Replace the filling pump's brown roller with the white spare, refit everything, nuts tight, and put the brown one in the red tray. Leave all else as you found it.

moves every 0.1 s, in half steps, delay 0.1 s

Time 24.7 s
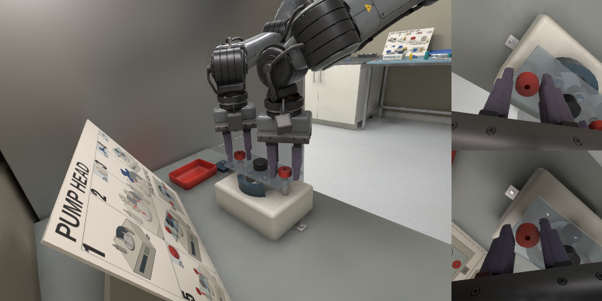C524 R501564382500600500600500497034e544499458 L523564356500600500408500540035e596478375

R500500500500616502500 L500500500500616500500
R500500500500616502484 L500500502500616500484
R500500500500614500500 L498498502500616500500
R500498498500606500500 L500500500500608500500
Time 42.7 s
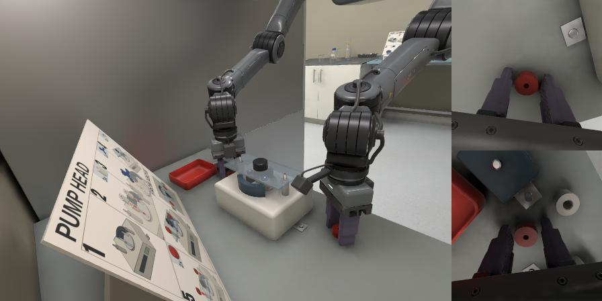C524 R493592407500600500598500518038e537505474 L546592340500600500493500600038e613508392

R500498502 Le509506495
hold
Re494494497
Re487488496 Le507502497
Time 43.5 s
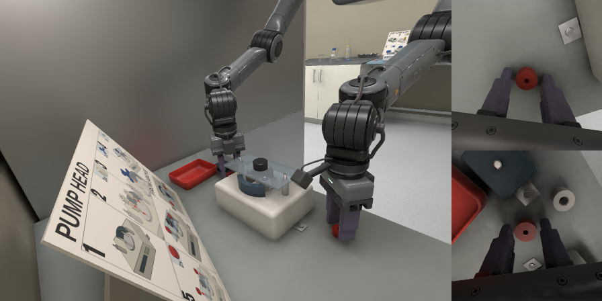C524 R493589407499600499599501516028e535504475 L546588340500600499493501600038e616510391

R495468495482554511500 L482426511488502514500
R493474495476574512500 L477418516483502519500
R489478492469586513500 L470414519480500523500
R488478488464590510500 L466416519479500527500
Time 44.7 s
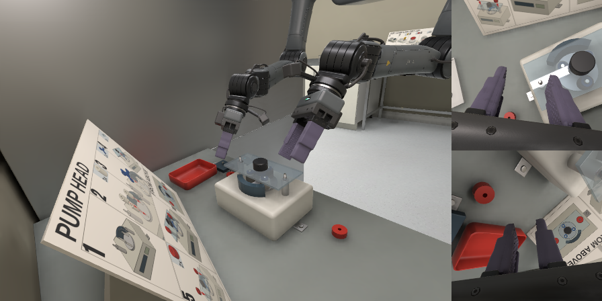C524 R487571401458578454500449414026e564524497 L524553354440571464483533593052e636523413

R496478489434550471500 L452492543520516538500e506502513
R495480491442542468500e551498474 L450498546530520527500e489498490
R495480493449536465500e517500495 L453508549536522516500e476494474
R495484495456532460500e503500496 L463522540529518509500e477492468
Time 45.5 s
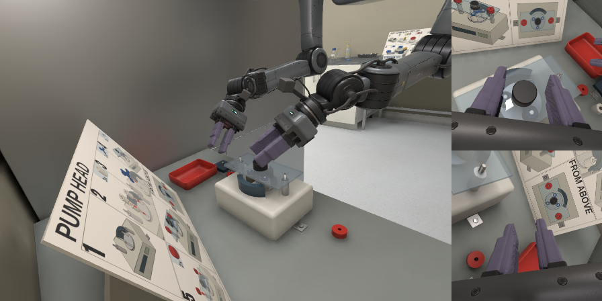C524 R485563397459559430429431484026e580524489 L510558368418557496495501600052e633522412

R499484496470534434500e479494478 L500516498
R501484494470534434500e480492476
R501484494472530437500e480492476
R499488496477522454500e482494485
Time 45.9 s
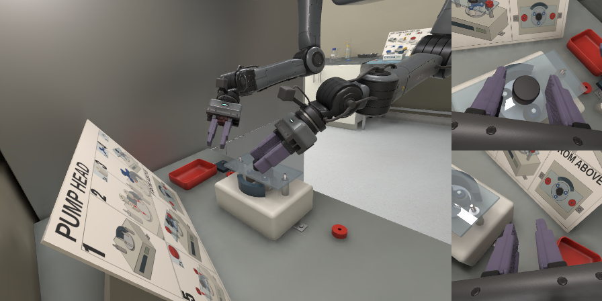C524 R485559396471560425404479520026e576523486 L509562368418557496495500600052e633522411

R498492498485514471500e486498498
R500494498492508487500e491500503
R500498500497502495500
hold
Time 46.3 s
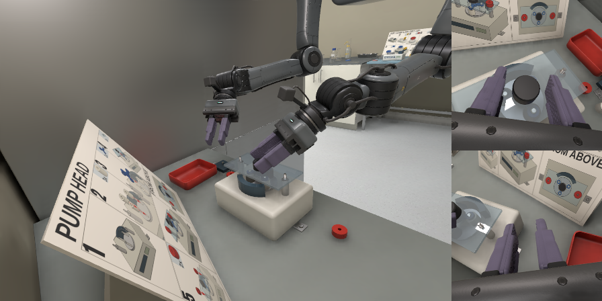C524 R485557396475557422405500531026e573523484 L509562368418557496495500600052e633522411

R500502500500500500500
hold
hold
L500500500500500500472
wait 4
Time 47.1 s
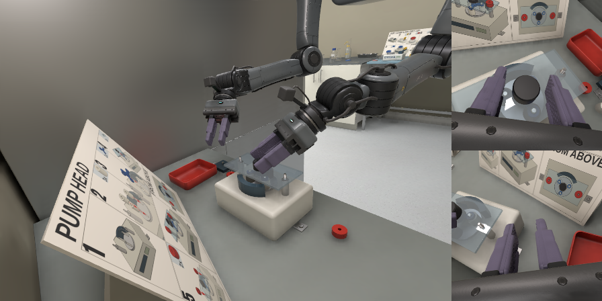C524 R485558396475557422405500530026e573523484 L509562368418557496495500600052e633522411

hold
hold
hold
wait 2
L500494500
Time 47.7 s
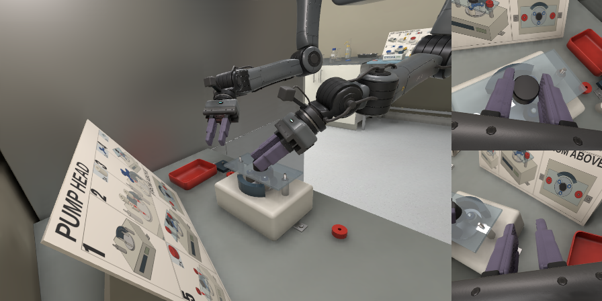C524 R485558396475557422405500530026e573523484 L509562368418557496495500600033e633522411

L500488500
L500476500
R500498498 L502466498
R510496489 L510464488500498500500
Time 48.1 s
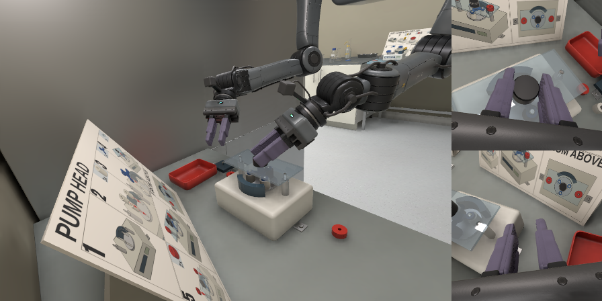C524 R485558396475557422405500530026e573523484 L510559368418557496495500600033e633522412

R522494475500498500500 L523468473
R540492456500494500500e506500501 L544478453500496500500
R553488440500494500500e503502507 L560486435500492500500e515504507
R562488429500492500500e503502505 L567492428500490500500e510504512
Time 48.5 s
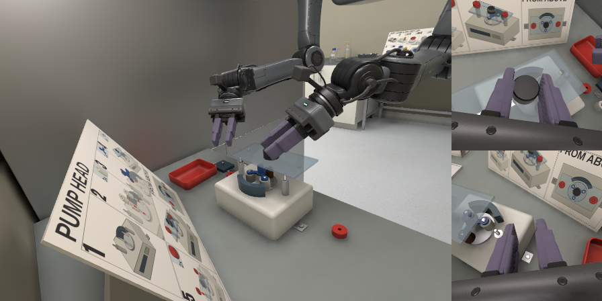C524 R491556389477557421404500528026e574522483 L517552360418557493492500600033e635523412

R567490426500492500500e500500500 L569494426500490500500e505502509
R565494426500492500500e499498496 L572492423500490500500e502500502
R562500429500492500500e495496491 L570492422500490500500e496498499
R547514447e495498491 L567494424500490500500e491498494
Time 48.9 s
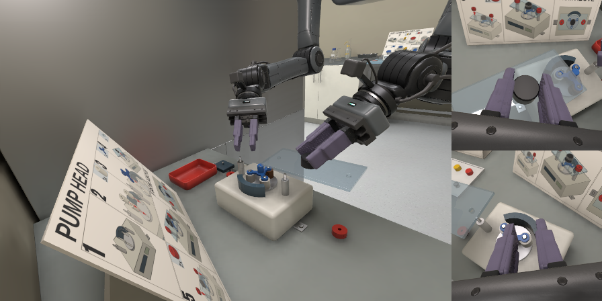C524 R506555372482558420402500522026e574522483 L532550344419557487485500599033e637523414

R530528466500496500500 L562494431500492500500e488496490
R515538484 L549496449500494500500e489496490
R505536495 L530496468500496500500e493498493
R500526502 L513498484e496498497
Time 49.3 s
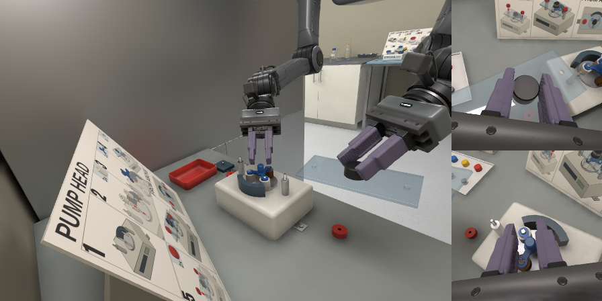C524 R512561366484558420402500519026e573522481 L545549331420557483479500598033e634522412

R498514502
R498506500 L500500500
hold
hold
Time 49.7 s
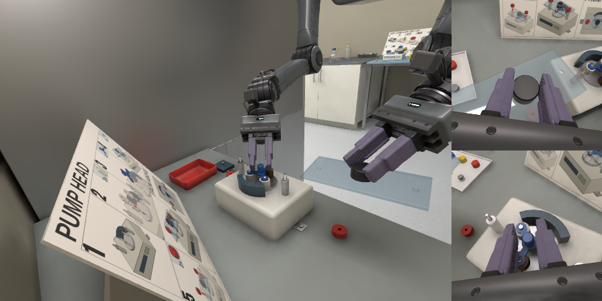C524 R512564366484558420402500519026e573522482 L546549330420557482479500598033e634522411

hold
R500500500500500500483
hold
hold
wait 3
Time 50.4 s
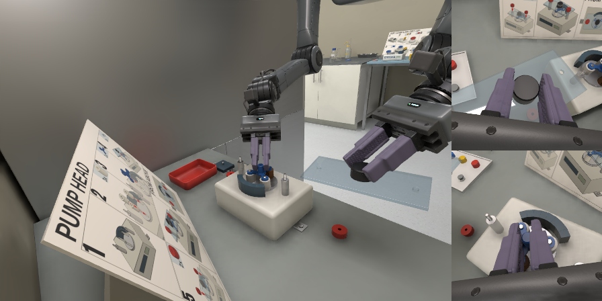C524 R512564366484558420402500519014e573522481 L546549330420557482479500598033e634522411

R500500500500500500495
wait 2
R500494500
R500486502
R498476502
R493468505500502500500
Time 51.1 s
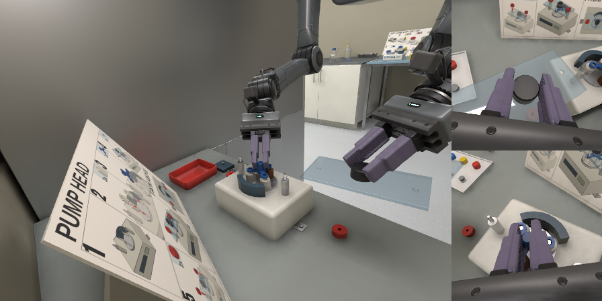C524 R512562366484558420402500519014e573522482 L546549330420557482479500598033e634522411

R479462515500508500500
R465464529500512500500
R446474542500516500500
R432484554500522500500
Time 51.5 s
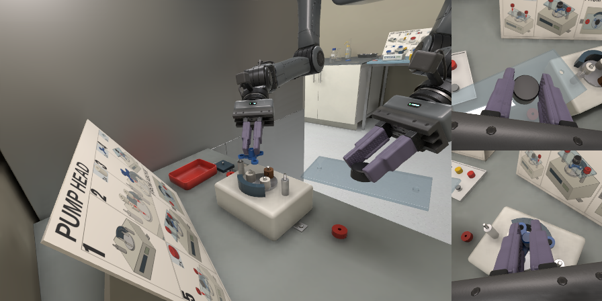C524 R506554371479558421403500526014e574522482 L546549330420557482479500598033e634522411

R425498559500524500500e507504507
R427516559500524500500e508502503
R439544551500520500500e504502503
R448568542500516502500e498500502
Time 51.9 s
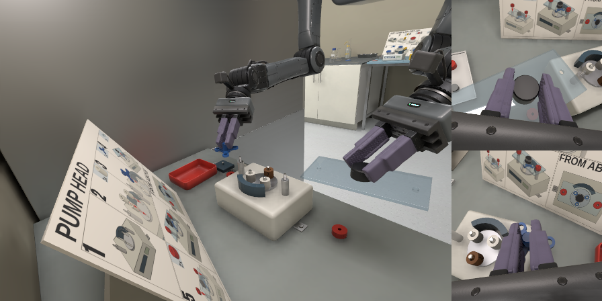C524 R490555383466558426409500542014e575523484 L546549330420557482479500598033e634522411

R458582534500514502500e494498499
R465588529500512500500e484498499
R472590524500510500500e476498500
R474584522502510500500e477494492
